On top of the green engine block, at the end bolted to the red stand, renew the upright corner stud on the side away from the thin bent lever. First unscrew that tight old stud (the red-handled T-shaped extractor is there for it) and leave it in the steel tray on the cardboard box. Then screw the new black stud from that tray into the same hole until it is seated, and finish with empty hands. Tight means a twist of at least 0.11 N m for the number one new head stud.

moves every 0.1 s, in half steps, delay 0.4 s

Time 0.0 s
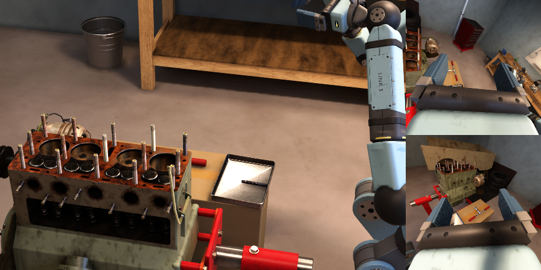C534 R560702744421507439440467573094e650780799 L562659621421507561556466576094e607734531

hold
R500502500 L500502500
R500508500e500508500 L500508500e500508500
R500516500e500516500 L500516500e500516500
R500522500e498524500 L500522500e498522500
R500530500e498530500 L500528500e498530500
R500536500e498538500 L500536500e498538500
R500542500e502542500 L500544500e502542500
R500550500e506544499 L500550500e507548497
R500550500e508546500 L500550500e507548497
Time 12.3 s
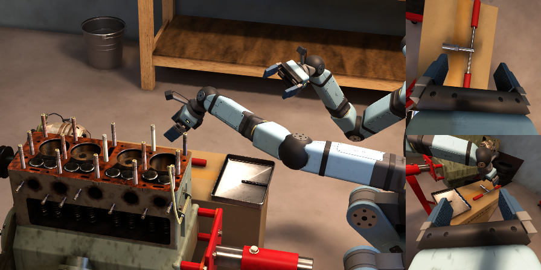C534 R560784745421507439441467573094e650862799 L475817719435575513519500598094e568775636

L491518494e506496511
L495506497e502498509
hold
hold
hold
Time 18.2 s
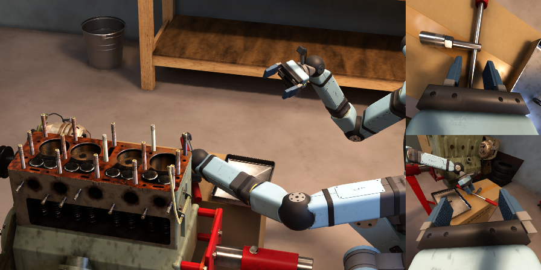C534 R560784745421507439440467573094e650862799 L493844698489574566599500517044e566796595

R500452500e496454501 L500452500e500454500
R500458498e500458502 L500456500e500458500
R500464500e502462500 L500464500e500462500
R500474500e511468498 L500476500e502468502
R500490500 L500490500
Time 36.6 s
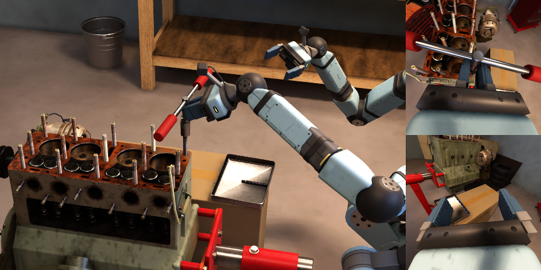C534 R560766744421507439440467573094e650844799 L491730611415550518522501598017e598736535

L498496502
hold
L500496500
L500496498
hold
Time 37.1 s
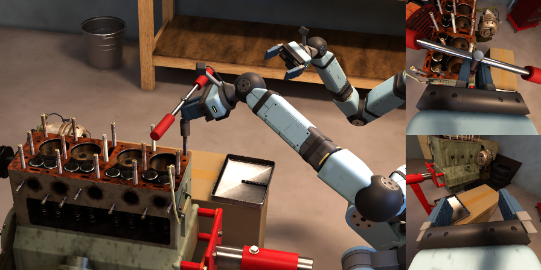C534 R560766744421507439440467573094e650844799 L490730611416550519522501597017e597736536

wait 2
L502498500
L506500501
L506504501
L504506501
L504508501
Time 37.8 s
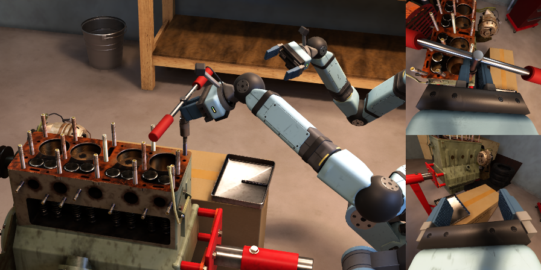C534 R560766744421507439440467573094e650844799 L489730611416550519522500597017e598737536

L504508501
L504506501
L502506500
L502506500
L502506500
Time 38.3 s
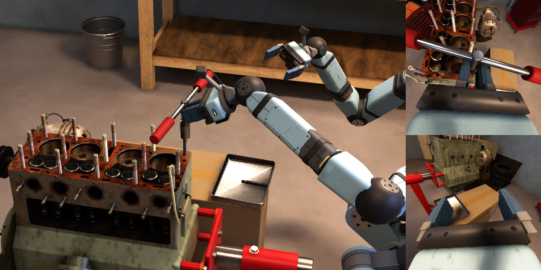C534 R560766744421507439440467573094e650844799 L490733611415550519522501597017e598738535

L502508500
L502508500
L502506500
hold
L500498500500500500500
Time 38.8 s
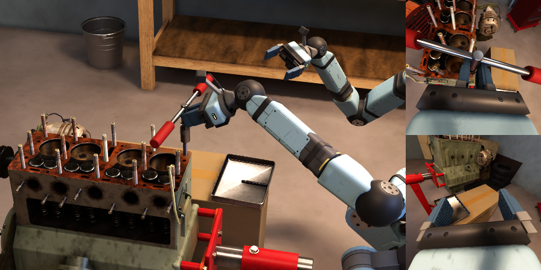C534 R560766744421507439440467573094e650844799 L490736611415550519522500597017e598739534

hold
hold
L502498500
hold
hold
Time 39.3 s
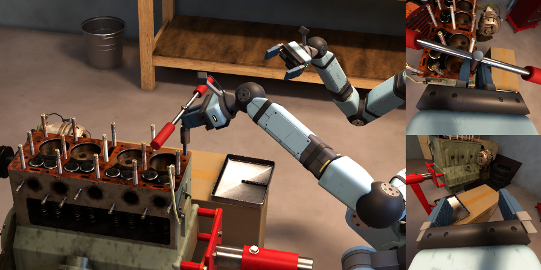C534 R560766744421507439440467573094e650844799 L490736611415549519522501597017e598740534

L521492496500500498540
L539486490499502496540
L545468483490512490540
L541450472480522481540
L503444466471532471540
L471440465468540467537
L459444462470546467500
L456452456472550467500
